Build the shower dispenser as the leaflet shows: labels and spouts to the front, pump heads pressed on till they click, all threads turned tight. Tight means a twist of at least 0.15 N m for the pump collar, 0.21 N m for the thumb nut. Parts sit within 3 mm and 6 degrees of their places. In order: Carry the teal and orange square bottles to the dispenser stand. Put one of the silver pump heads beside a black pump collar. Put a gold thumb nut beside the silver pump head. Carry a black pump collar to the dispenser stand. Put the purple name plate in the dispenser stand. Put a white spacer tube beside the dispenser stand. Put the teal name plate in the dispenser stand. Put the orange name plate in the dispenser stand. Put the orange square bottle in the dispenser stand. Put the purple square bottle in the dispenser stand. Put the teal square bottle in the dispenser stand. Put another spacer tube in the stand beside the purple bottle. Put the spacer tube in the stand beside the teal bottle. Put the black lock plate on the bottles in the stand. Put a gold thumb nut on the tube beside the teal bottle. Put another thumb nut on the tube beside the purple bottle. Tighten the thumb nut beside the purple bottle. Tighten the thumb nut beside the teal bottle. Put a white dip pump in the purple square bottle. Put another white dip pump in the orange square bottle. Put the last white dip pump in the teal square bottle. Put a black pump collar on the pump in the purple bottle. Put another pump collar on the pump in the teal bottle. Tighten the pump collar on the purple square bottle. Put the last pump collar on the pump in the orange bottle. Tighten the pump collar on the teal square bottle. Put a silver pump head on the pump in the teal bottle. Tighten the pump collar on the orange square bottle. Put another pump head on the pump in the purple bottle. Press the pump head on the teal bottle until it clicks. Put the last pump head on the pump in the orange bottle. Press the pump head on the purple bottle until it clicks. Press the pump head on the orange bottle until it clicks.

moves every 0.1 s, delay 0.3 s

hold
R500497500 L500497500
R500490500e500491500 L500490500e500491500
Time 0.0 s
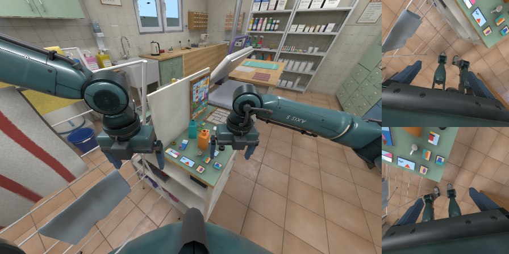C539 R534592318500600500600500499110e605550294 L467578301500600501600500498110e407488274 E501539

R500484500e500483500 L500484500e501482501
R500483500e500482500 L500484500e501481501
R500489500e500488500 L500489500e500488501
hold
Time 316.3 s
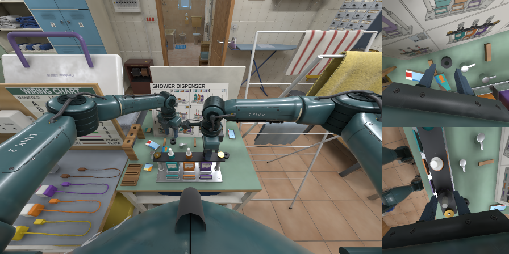C544 R517611323500600500497500600042e590544305 L477626366500600500587500451046e432549309 E500544

R500500500500450500500 L504532499
R500500500501445500500 L502530500e512515498
R500500500501445500500 L500519500
R500500500500445500500 L500508500
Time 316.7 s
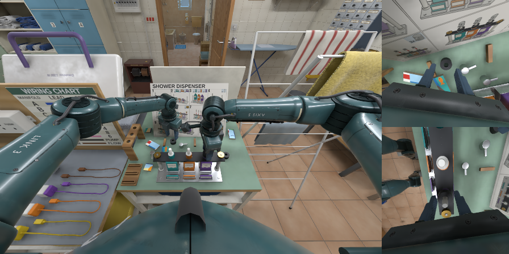C544 R517611323500600500473500596042e590544305 L478631366501600500587499451046e434552309 E500544

R500500500500445500500 L500502500500501501478
R500500500500444500500e501494500
R500500500500444500500 L500499500500500500500
R500500500500445500500
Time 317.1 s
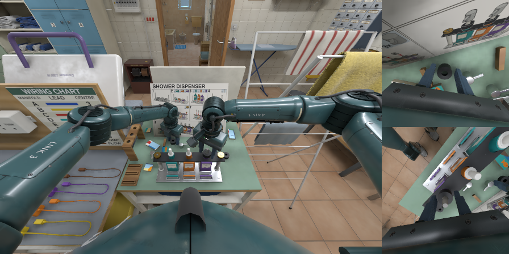C544 R517611323500600500411500546042e590543305 L478640365500600500587500451046e438557309 E500544

R500500500500445500500
R500500500500444500500
R500500500500444500500 L500500500
R500500500500445501500
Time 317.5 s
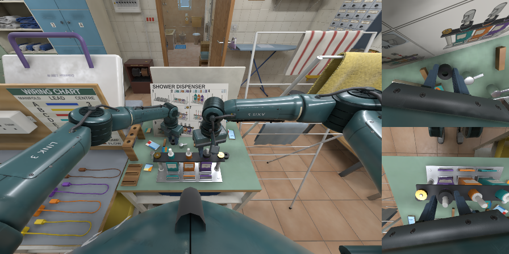C544 R517611323500600500403500474042e590542305 L478640366500600500587500450033e438557309 E500544

R500500500500445501500e500497500
R500500500500445500500
R500500500501444500500
R500500500501444500500
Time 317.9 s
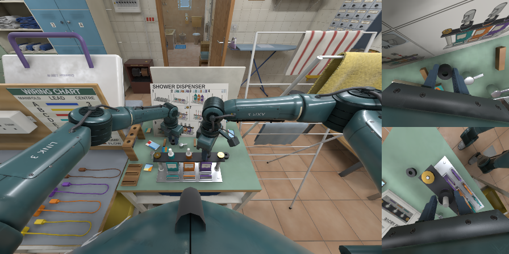C544 R518611323500600500464500407042e590542305 L478640366500600500587500450032e438557309 E500544

R500500500500445500500
R500500500500445500500e498496501
R500500500500445500500
R500500500500444500500
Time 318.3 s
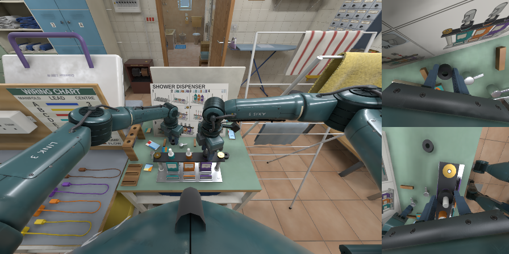C544 R517611323500600500545500411042e590541305 L478640366500600500587500450032e438557309 E500544

R500500500500444500500
R500500500500445500500
R500500500501445500500
R500500500501444500500e498497500
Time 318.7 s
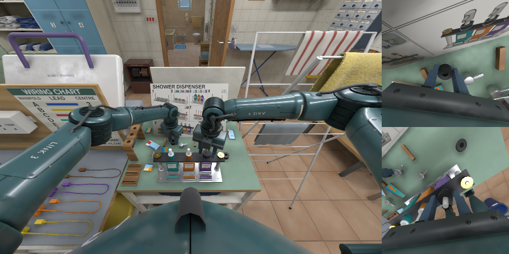C544 R518611323500600500596500473042e589540305 L478640366500600500587500450032e438557309 E500544

R500500500500444500500
R499500500500445500500
R500500500500457500500
R500500500500479500500
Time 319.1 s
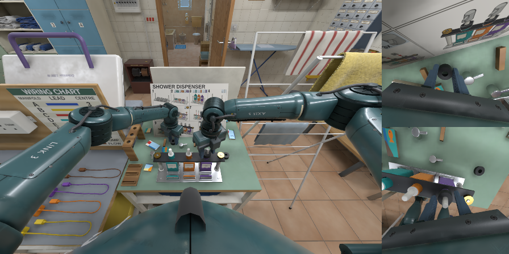C544 R518611323500600500585500553042e589540305 L478640366500600500587500450032e438557309 E500544

hold
hold
R500500500500500500482
hold
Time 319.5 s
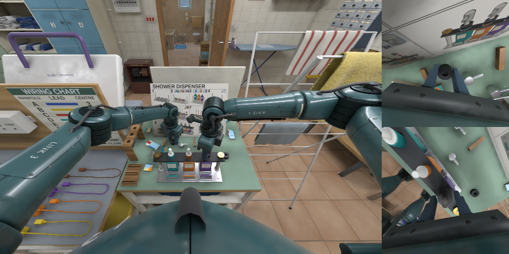C544 R517611323500600500540500592042e589540305 L478640366500600500587500450032e438557309 E500544

hold
hold
R500500500500513500500
R500500500500535500500
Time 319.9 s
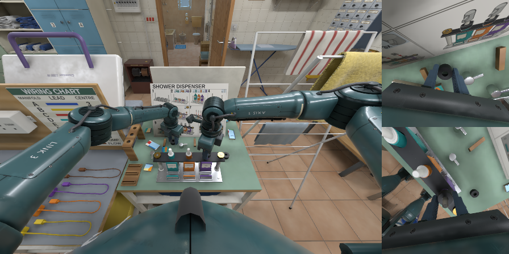C544 R517611323500600500539500592034e589540305 L478640366500600500587500450032e438557309 E500544

R500500500500550500500e500499500
R500500500500555500500
R500500500500556500500
R500500500500556500500
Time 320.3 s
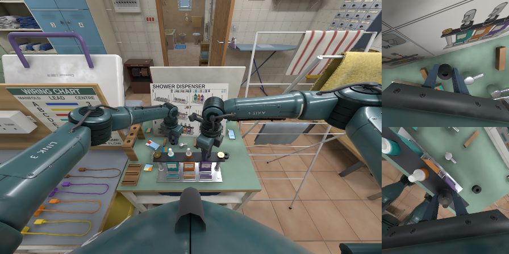C544 R517611323500600500560500580033e589540305 L478640366500600500587500450032e438557309 E500544

R500500500500555501500e501501500
R500500500500555501500
R500500500500555501500
R499500501500556500500
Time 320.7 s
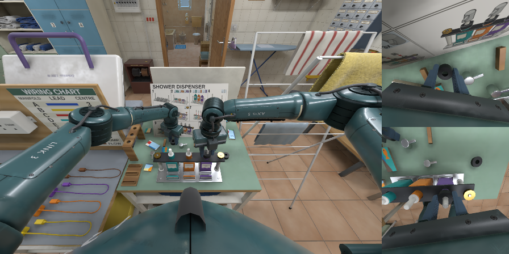C544 R517611323500600500600500509033e589541305 L478640366500600500587500450032e438557309 E500544

R499500501500556500500e501500500
R499500500500556501500
R500500500500556501500
R500500500500555501500
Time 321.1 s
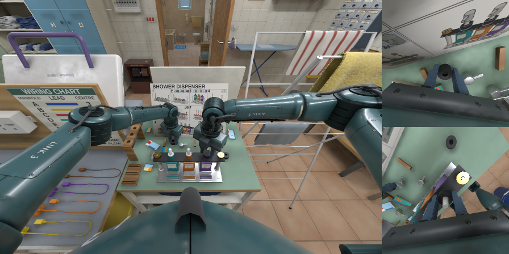C544 R517611323501600500574500433033e589541305 L478640366500600500587500450032e438557309 E500544

R500500500500555500500e500500500
R500500500500556500500
R500500500500556500500
R500501501500555500500
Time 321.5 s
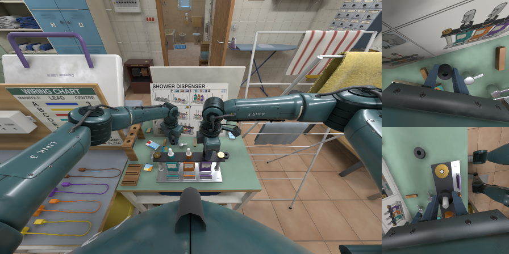C544 R517611323500600500500500400033e590542305 L478640366500600500587500450032e438557309 E500544

R500500501500555500500
R500500501500556500500e500500500
R500501500501556500500
R500501500501555499500
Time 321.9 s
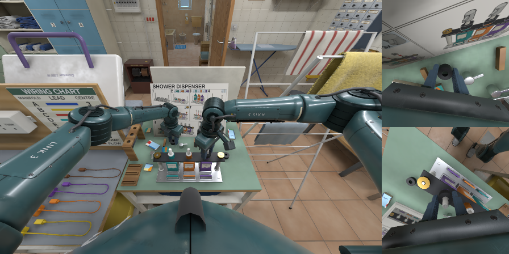C544 R517611323500600499426500433033e590543305 L478640366500600500587500450032e438557309 E500544

R500500501500555500500
R500500501500556500500
R500500500500556500500
R500501500500556500500e500500500
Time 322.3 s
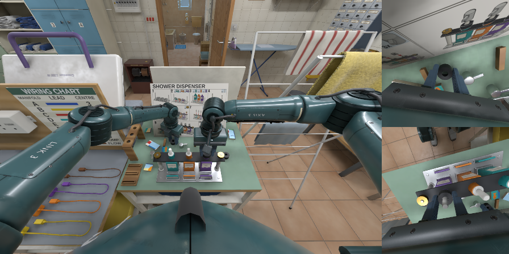C544 R517611323500600500400500510033e590543305 L478640366500600500587500450032e438557309 E500544

R500501500500555500500
R500501501500555499500
R501500501500542500500
R501500500500521500500
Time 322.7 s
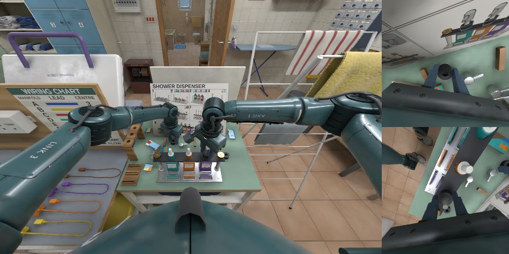C544 R517611323500600500441500581033e590544305 L478640366500600500587500450032e438557309 E500544

R500500500
hold
hold
R500500500500500500510
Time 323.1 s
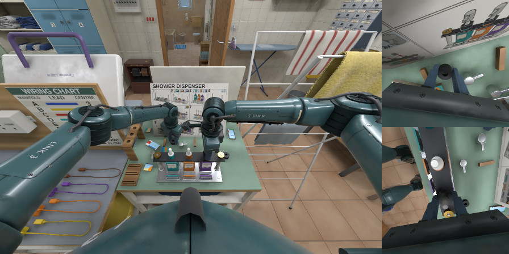C544 R518611323500600500496500600033e590545304 L478640366500600500587500450032e438557309 E500544

hold
hold
hold
R500500500500488500500
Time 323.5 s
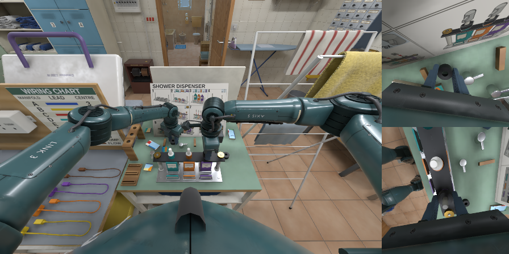C544 R517611323500600500497500600038e590545305 L478640366500600500587500450032e438557309 E500544

R500500500500467500500
R500500500500452500500
R500500500500448500500
R500500500500448500500e501495500
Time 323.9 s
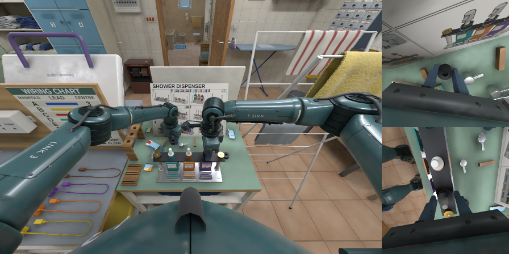C544 R517611323500600500490500599043e590545305 L478640366500600500587500450032e438557309 E500544

R500500500500448501500
R499500500501447501500
R500500500501447500500
R500500500500447500500
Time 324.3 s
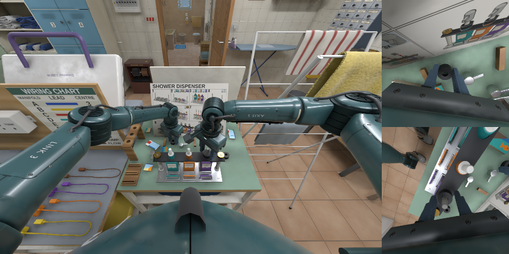C544 R518612323500600500425501566043e590544305 L478640366500600500587500450032e438557309 E500544

R500500500500448500500e498494501
R500500500500448500500
R500500500500447500500
R500500500500448500500
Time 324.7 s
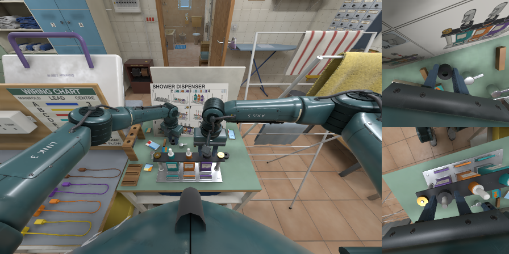C544 R517612323500600500400500492043e590544305 L478640366500600500587500450032e438557309 E500544

R500500500501448500500
R500500500501447500500
R500500500500447500500
R500500500500448500500
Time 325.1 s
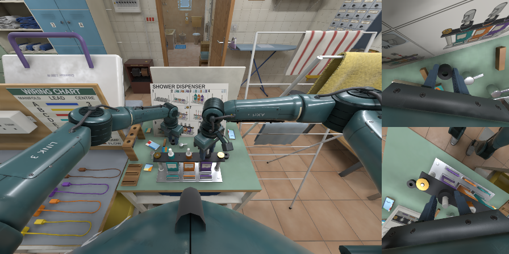C544 R517612323500600500435500424043e589542305 L478640366500600500587500450032e438557309 E500544

R500500500500447500500e501496500
R500500500500459500500
R500500500500480500500
hold
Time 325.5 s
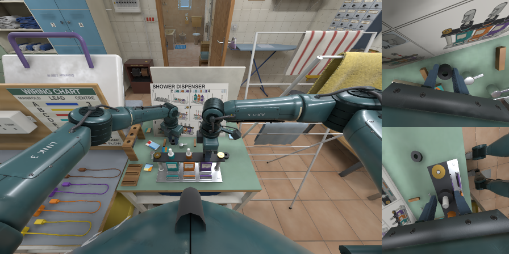C544 R517612323500600500508500400043e589542305 L478640366500600500587500450032e438557309 E500544

hold
R500500500500501500481
hold
hold
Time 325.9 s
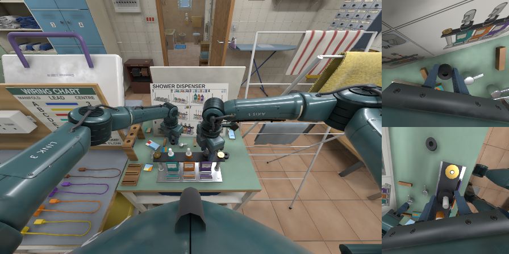C544 R517612323500600500545500410043e589541305 L478640366500600500587500450032e438557309 E500544

hold
R500500500500511500500
R500500500500531500500
R500500500500545500500
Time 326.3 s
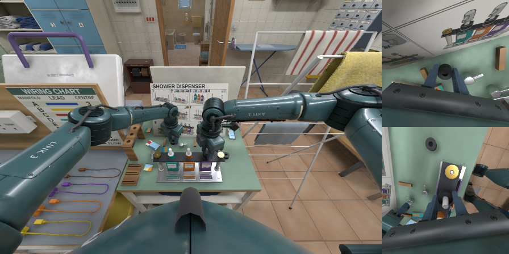C544 R517612323500600500544500410033e589541305 L478640366500600500587500450032e438557309 E500544

R500500501500548500500
R500500501500549500500
R500500500500550500500e500500500
R500500500500549500500
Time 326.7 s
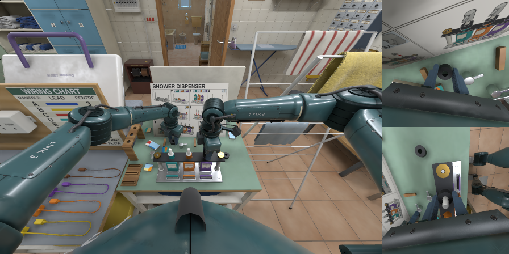C544 R517612323500600500506500400033e590542305 L478640366500600500587500450032e438557309 E500544

R500500500500549500500
R500500500500550500500
R500500500500550501500e500499500
R500500500500549501500
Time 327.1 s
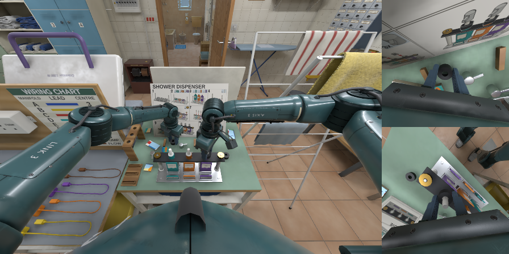C544 R517612323500600500437500422033e590543305 L478640366500600500587500450032e438557309 E500544

R499500500500549500500
R499500501500549500500
R499500501500550501500
R500500500500550501500
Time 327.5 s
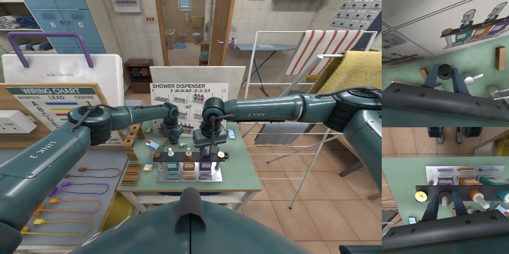C544 R518611323500600500403500477033e590542305 L478639366500600500587500450032e438557309 E500544

R500500500500550500500
R500500500500549500500
R500500500500549500500
R499500501501539500500
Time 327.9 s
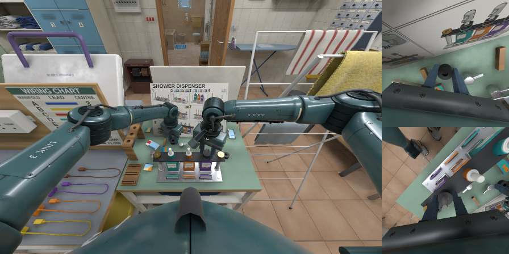C544 R517611323500600500417500556033e590544305 L478639366500600500587500450032e438557309 E500544

R500500501501521500500
hold
hold
R500500501500502501510
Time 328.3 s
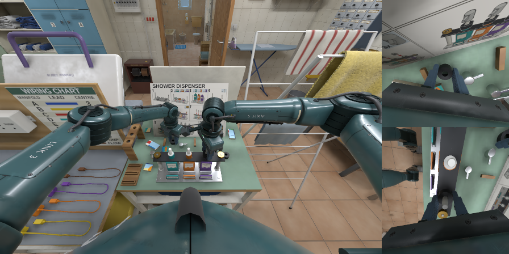C544 R517612323500600500469500595034e590545305 L478639366500600500587500450032e438557309 E500544

R500500501500502500509
R500500501500501500500
hold
R500497499
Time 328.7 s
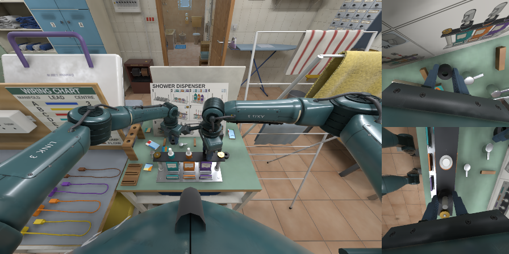C544 R518612323500600500474500597034e590545305 L478639366500600500587500450032e438557309 E500544

R500477499 L500497500
R501459501500499500504e504477500 L500493500500499500500
R509466506500493500500 L500485498500493500500
R519485511500487500500 L500478494500486500500
